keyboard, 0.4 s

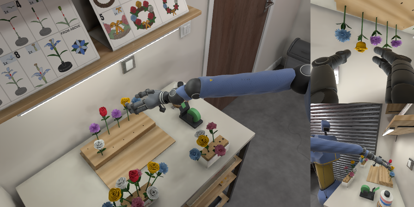R -164 939 934, -81 46 38, -45 -5 -89, 63, tips 0 -44 177, 15 42 178, -15 42 178. Base. Camera 1156, -4 72 70, 100 6 0

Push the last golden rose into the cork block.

> a12 f5 w5 e1 x1
